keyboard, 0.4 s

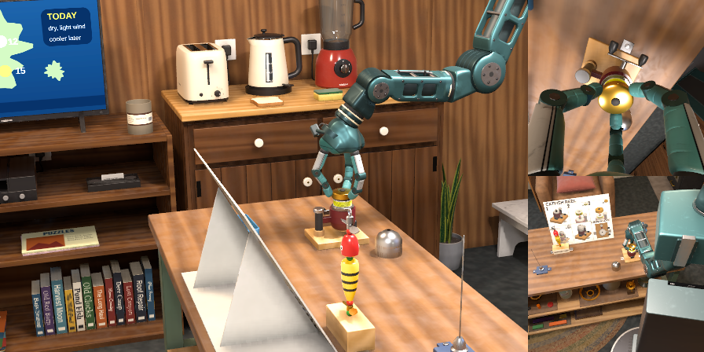R 157 581 1807, 0 100 0, 99 0 12, 42, tips 0 -29 152, 24 14 152, -27 15 152. Base. Camera 697, -1 29 96, 100 3 0

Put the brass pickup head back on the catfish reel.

> d1 f6 e19 x15
